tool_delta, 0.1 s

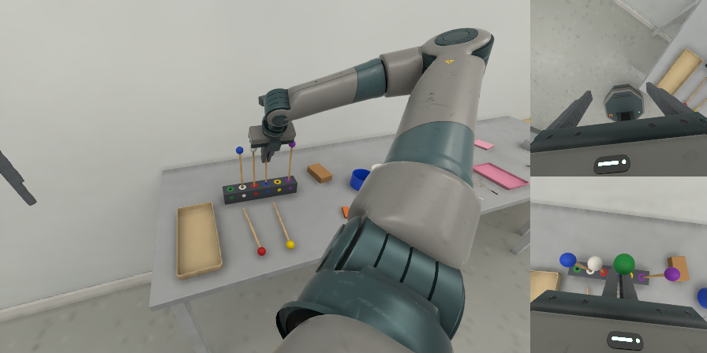R 3 418 661, -12 87 49, 97 0 24, 6. L -448 260 229, 0 100 0, 56 0 83, 128. Camera 582, 0 60 80, 100 0 0

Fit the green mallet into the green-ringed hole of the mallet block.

R483496474500500500494 L500500500
